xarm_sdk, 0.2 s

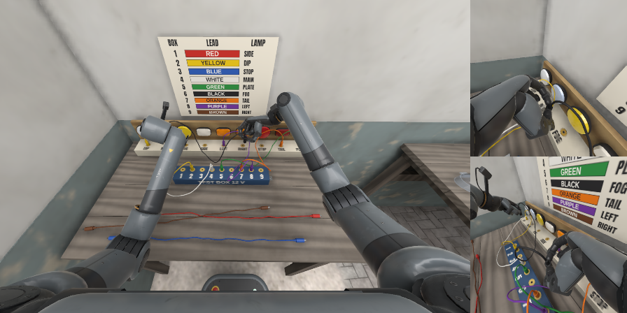R 615 -40 181, -48 46 -74, 77 62 -12, 0, tips 15 35 107, 25 58 109, 6 45 63, -14 43 56. L 666 297 179, 63 -24 -74, -23 -97 12, 0, tips 16 -35 107, 25 -58 110, 6 -45 62, -14 -44 56. Base. Head 0 49. Camera 128 0 631, 66 0 -75, 0 -100 0
right.set_servo_cartesian([615.0, -40.0, 180.7, -171.1, -41.3, 123.0])
right.set_gripper_position(0)
right.move_thumb(14.8, 35.3, 107.0)
right.move_index(25.0, 58.3, 109.3)
right.move_middle(5.6, 45.0, 63.0)
right.move_ring(-13.6, 43.1, 56.4)
left.set_servo_cartesian([666.1, 297.0, 179.1, 171.0, -41.5, -7.4])
left.set_gripper_position(4)
left.move_thumb(16.0, -35.0, 107.4)
left.move_index(25.0, -58.4, 109.7)
left.move_middle(5.6, -45.5, 62.3)
left.move_ring(-13.6, -43.6, 55.6)
base.move(0.0, 0.0, 0.0)
head.move(0.0, 48.7)

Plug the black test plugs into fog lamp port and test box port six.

right.set_servo_cartesian([602.6, -7.1, 144.1, -171.4, -41.7, 117.1])
right.move_thumb(21.8, 55.1, 95.3)
right.move_index(23.9, 37.3, 93.3)
right.move_middle(5.6, 45.0, 63.4)
right.move_ring(-13.5, 43.1, 56.5)
left.set_servo_cartesian([682.8, 269.5, 141.9, 170.7, -42.1, -4.1])
left.set_gripper_position(3)
left.move_thumb(20.2, -44.9, 103.1)
left.move_index(24.0, -46.9, 101.7)
left.move_middle(5.6, -45.4, 62.1)
left.move_ring(-13.5, -43.5, 55.5)
head.move(0.1, 48.7)
